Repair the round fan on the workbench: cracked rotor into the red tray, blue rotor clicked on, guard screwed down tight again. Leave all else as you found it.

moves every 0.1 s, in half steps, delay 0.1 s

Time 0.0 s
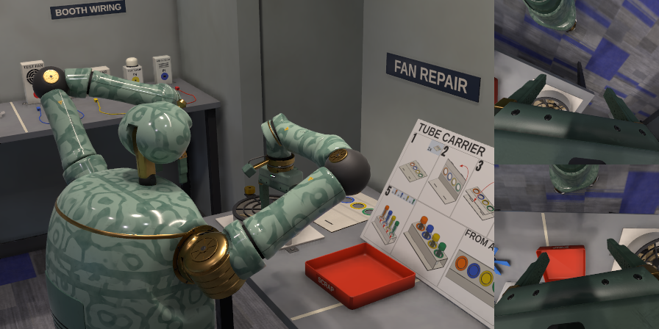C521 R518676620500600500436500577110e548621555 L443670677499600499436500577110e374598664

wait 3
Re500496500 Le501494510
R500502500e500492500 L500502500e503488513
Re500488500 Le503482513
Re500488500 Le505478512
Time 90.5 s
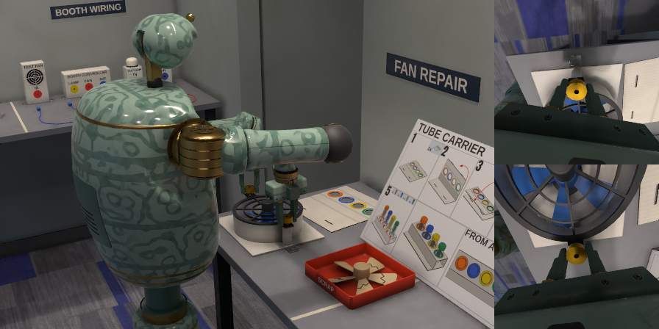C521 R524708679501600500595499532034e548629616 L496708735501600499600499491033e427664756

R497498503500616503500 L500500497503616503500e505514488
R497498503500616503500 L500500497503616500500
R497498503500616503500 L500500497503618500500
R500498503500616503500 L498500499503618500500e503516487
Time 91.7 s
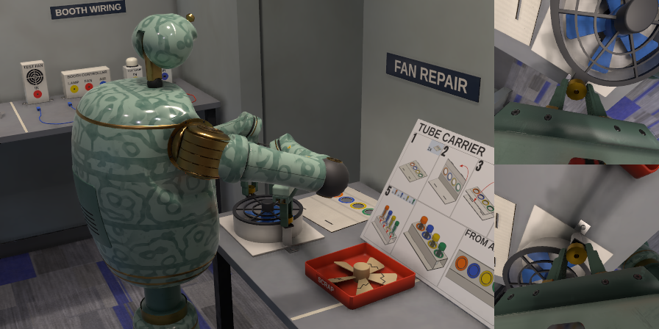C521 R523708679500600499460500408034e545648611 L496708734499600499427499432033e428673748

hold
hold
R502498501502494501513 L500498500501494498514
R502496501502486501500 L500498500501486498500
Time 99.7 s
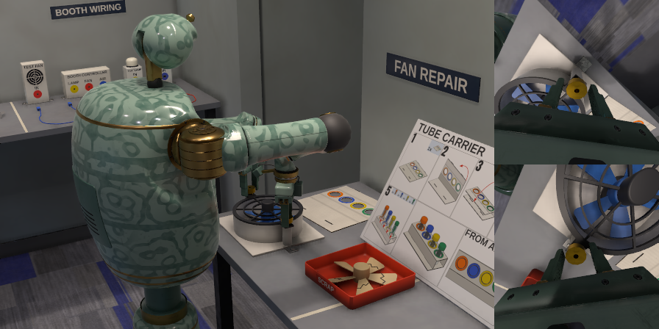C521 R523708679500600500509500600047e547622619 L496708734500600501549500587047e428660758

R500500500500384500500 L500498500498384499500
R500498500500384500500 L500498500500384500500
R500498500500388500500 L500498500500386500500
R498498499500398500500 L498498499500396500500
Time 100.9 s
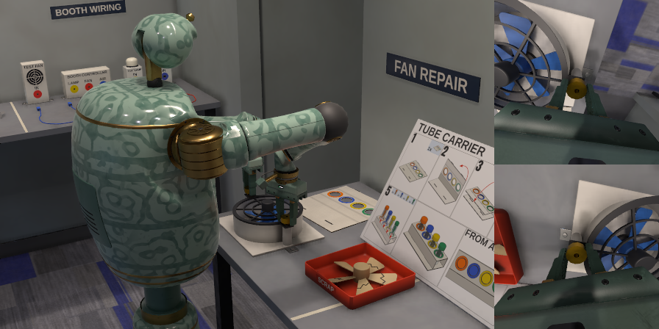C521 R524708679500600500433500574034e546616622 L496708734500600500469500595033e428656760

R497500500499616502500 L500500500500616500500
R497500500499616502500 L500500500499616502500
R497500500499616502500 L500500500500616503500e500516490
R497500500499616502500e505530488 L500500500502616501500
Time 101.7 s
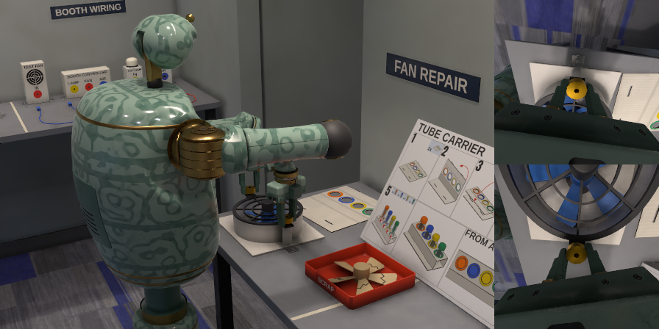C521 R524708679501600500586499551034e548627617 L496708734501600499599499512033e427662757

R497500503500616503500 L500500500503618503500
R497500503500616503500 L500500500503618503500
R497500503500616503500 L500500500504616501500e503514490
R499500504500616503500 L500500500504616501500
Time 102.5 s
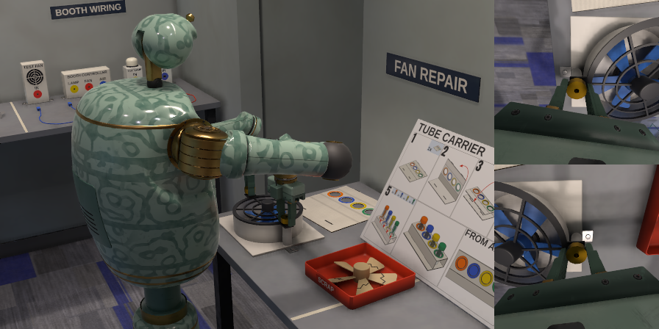C521 R523708679501600499551499414034e547637613 L496708734500600499513499401033e427667753

R500498503502614501500 L500500500503616500500
R500498503502608501500 L500500500503608500500e500518484
R500498503502594501500 L500500500501594498500
R500498503502558501500 L500500500501558498500
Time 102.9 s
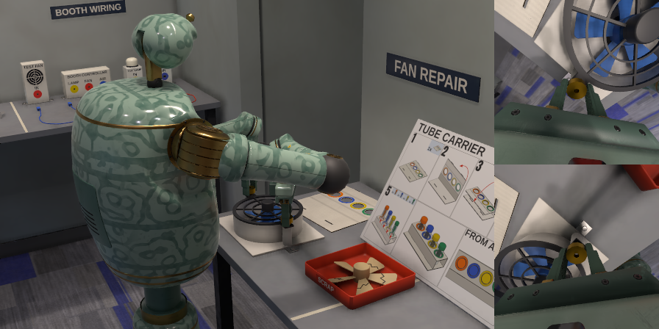C521 R523709679500600499475499403034e546645611 L496708734499600499438499421033e428671750

R502498501502522501500
R502498501502504501500
L500500500501500498500
R502498501502498501513 L500500500501500498514
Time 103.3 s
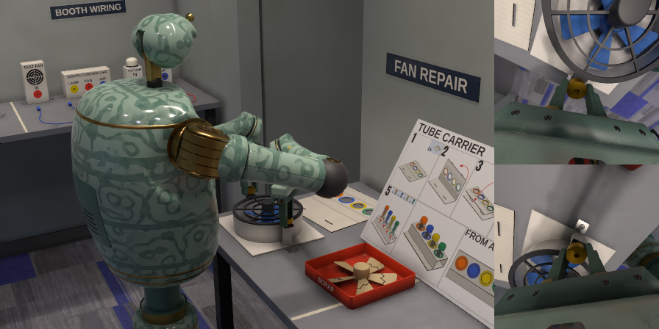C521 R523709679500600499458500409034e545647611 L496708734499600499426499433033e428672749

R502498501502494501500 L500500500501496498500
R500498500502486501500 L501500498501486498500
R498498499502460501500 L501498498501460498500
R498498499500432500500 L500498500501432498500
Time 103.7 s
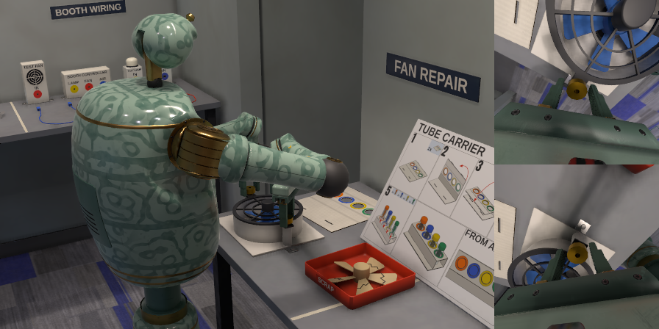C521 R524708679500600500465500406047e545647611 L496708734500600500431500428047e428672749

R498500499500406500500 L499498502501406498500e498488512
R497500500500392500500 L497500500500392500500
R498498499501386498500 L498498499498386499500
R500498500503384500500 L500498500500384500500e498486512
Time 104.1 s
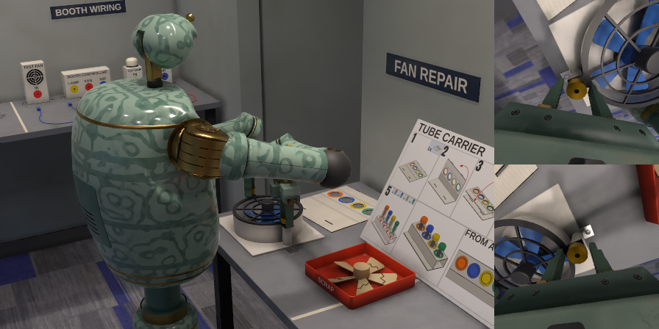C521 R523708679500600500533500405047e547641612 L496708734500600500492500400047e428669751

R500500500502384501500 L500498500501384498500
R500500500500384500500 L500498497501384498500
R498498499501384498500 L498500499498384499500e500486510
R498498499501384498500 L499500502498384499500
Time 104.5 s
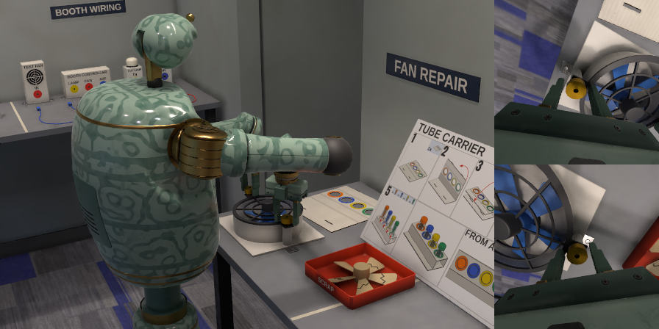C521 R523708679500600500596500471047e548632615 L496708734500600500576500434047e428665755

R500498500500384500500 L498500499500384500500
R500498500500384500500 L498498499500384500500e502488510
R501500498500384500500 L500498500500384500500
R500500497500384500500 L500498500500384500500
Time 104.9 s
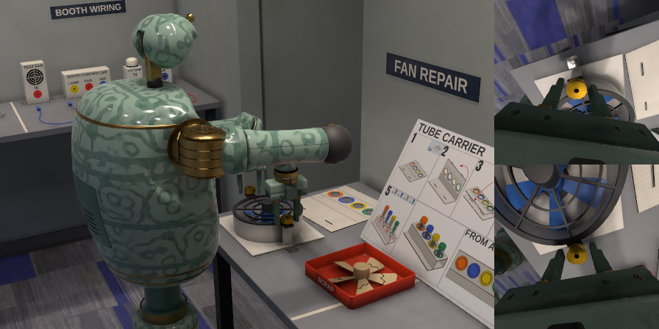C521 R523708679500600500591500542047e548628617 L496708734500600500600500501047e428663756

R500498500502384501500 L500498500501384498500e501488506
R499498502502384501500 L498500499500384497500
R498500499501384498500 L498500499498384499500
R498500499501384498500 L498498499498384499500
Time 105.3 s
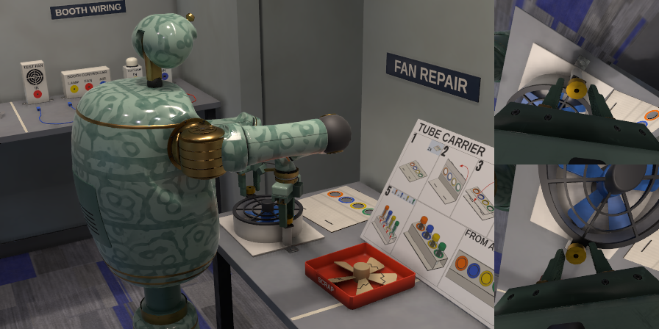C521 R523708679500600500520500598047e547621619 L496708734500600500558500582047e428660758

R500498500500384500500 L500498500500384500500
R500498500500384500500 L500498500500384500500e502492504
R498500499500386500500 L500500500500384500500
R498500499500388500500 L498500499498386499500
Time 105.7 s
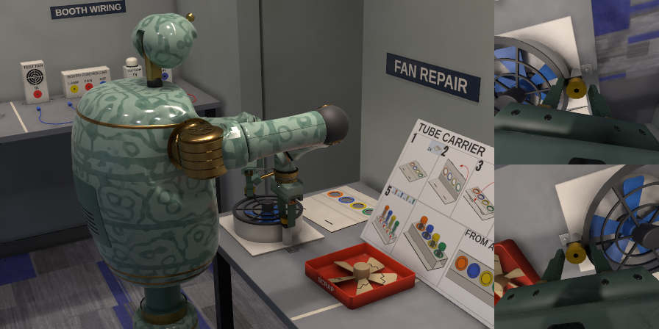C521 R523708679500600500449500586047e546618621 L496708734500600500489500599047e428658759

R500498500500396500500 L498498499498396499500
R500498500500412500460 L498498499500414500460
R501500498500444500460 L500498500500444500460
R501500498500476500460 L500500500500476500467
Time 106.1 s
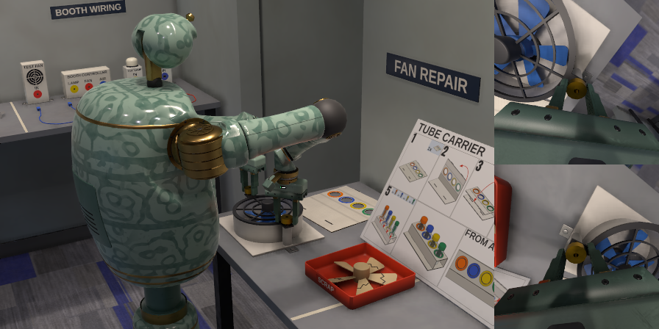C521 R523708679500600500406500535034e545614623 L496708734500600500428500570033e429655760

R498500499500510500500 L500500500500510500500
R498500499500540500500 L500500500500540500500e498510496
R498500499500574500500 L500500500500574500500
R498500499500600500500 L500500500500600500500
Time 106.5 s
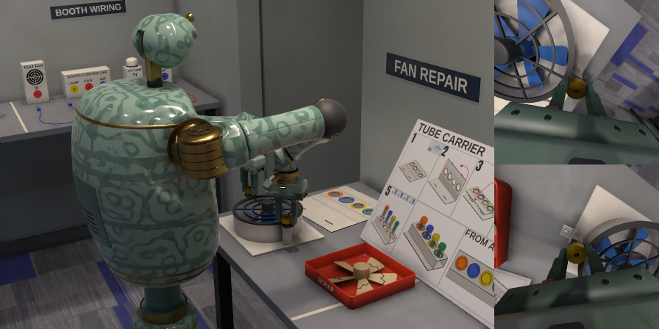C521 R524708679500600500412500547034e545614623 L496708734500600500438500579033e428656760

R497500500500612500500e506522489 L500500500500612500500
R497500500500616500500 L500500500500616500500
R497500500500616500500 L500500500502618501500e500516490
R497500500500618500500 L501500498502618501500
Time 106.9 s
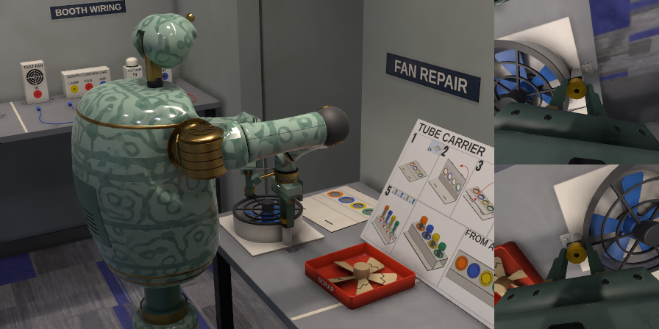C521 R524708679500600500481500598034e547619620 L496708734500600500523500597033e428658759

R497500500499620502500 L501500498502618501500
R497500500499622502500 L501500498502620501500e501514493
R497500503499624502500 L500500500502624501500
R497500503500624503500 L500500500500622500500
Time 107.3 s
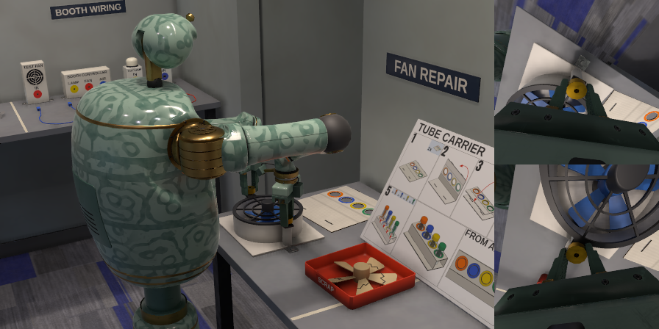C521 R524708679500600500547500588035e547622619 L496708734500600500579500561033e428660758

R499500502500604500500 L500500500500604500500e500514490
R500500500500576500500 L500500500502578501500
R500498500499544502500 L500500500503548500500
hold
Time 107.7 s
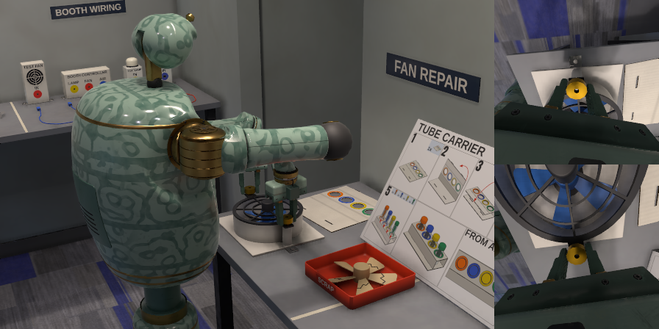C521 R523708679500600500587500549032e548626617 L496708734500600500600500510035e428662756

hold
hold
hold
hold
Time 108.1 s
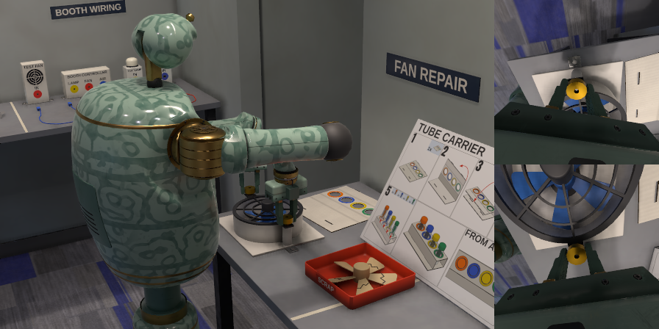C521 R523708679500600500588500547032e548626617 L496708735500600500600500506034e428662756

R501498498
hold
hold
L500500497500540500500
L500500497500566500500
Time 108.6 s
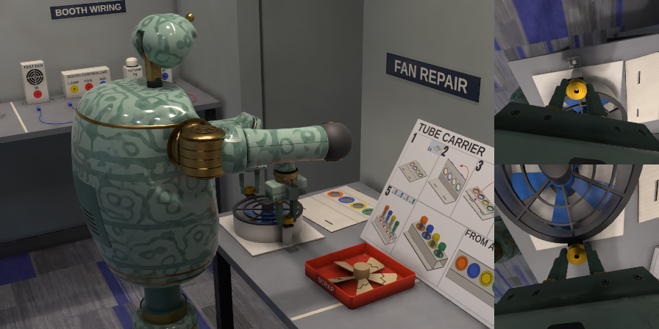C521 R523708679500600500589500546032e548626617 L496708735500600500600500497034e428663756

L500500497500556500500
hold
hold
hold
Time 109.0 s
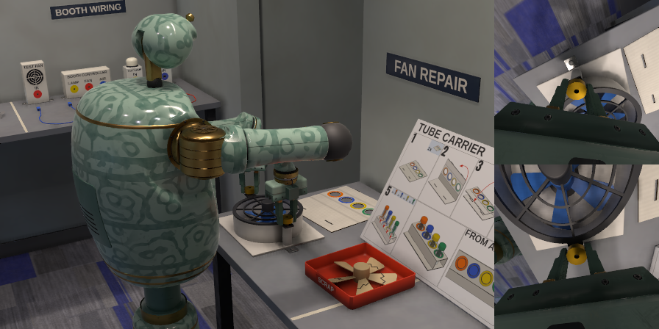C521 R523708679500600500589500545032e548626617 L496708735500600500598500478032e428663756

R501498498500510500520 L500500497500512500520
hold
hold
hold
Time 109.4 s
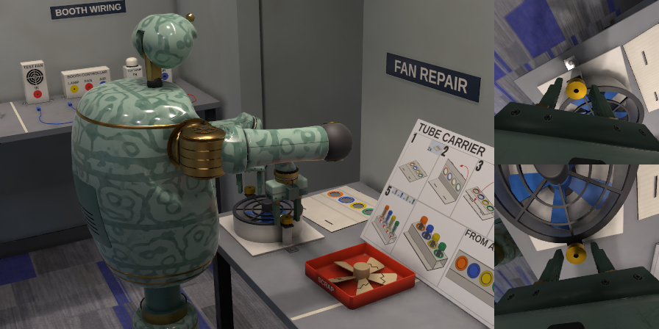C521 R524708679500600500591500542052e548627616 L496708734500600500596500474052e428663756

R498492499 L500492500
R498480499500500500500 L500480500
R500456500 L500456500
R500426500 L498426499
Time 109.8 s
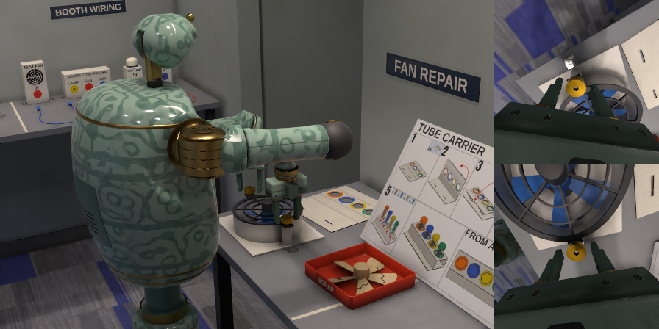C521 R524704679500600500591500542052e548624616 L496704734500600500596500473052e428661757

R499410492500500500540 L493410505500500500540e510446529
R498416477500500500540 L483414514499500502540
R500440453497500500540 L465438530499500502540
R501468426497500500522 L446466549
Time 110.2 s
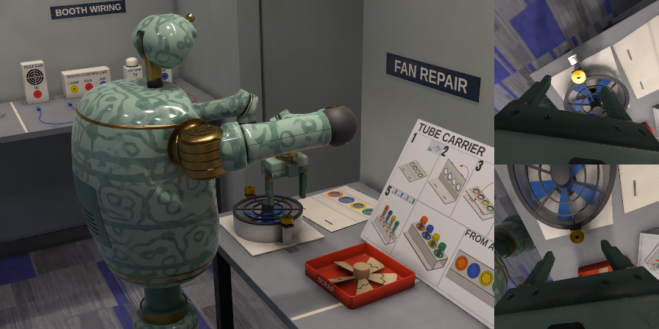C521 R524688674500600500591500542092e550613610 L493688738500600500596500473110e427650763

R501490410 L435488560
R501498405 L432498560
R501500420 L442500551
R499502448 L463500532e456494500
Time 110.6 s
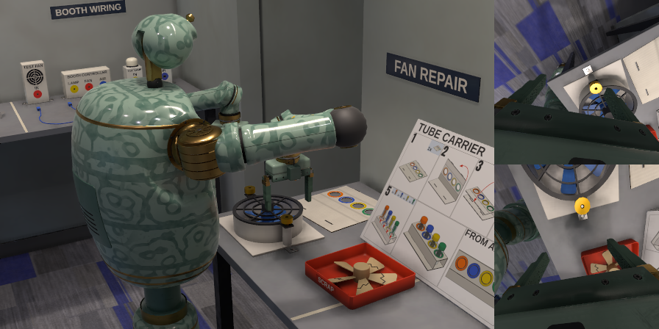C521 R524686658500600500591500541110e553611597 L481686748500600500596500473110e414646766

R500502474 L483500517
hold
hold
hold
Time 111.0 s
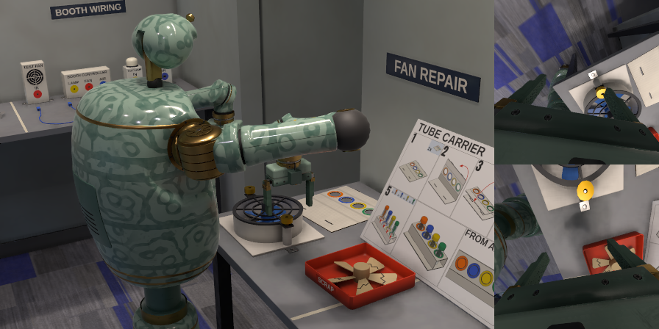C521 R524686653500600500591500541110e553611591 L477686752500600500596500473110e408645766

hold
hold
hold
R498500499
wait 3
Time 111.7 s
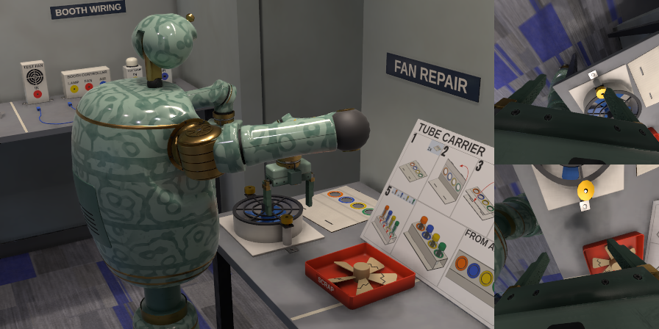C521 R524686653500600500591500542110e553611591 L478686752500600500596500473110e408645766

hold
hold
hold
hold
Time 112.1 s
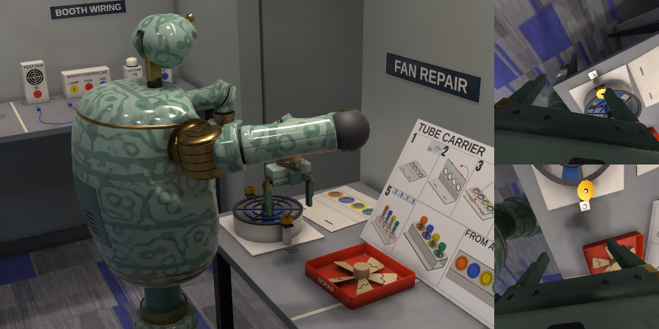C521 R524686653500600500591500542110e553611591 L478686752500600500596500473110e408645766

hold
hold
hold
hold
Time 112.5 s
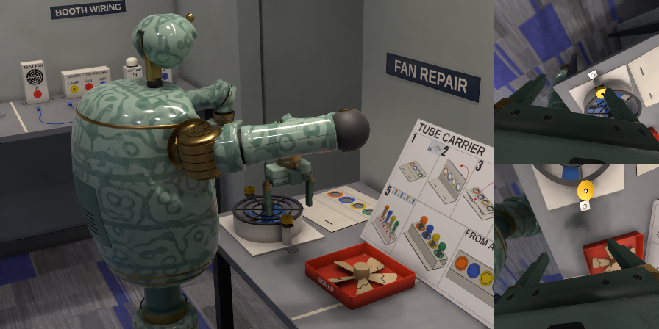C521 R524686653500600500591500542110e553611591 L478686752500600500596500473110e408645766

done
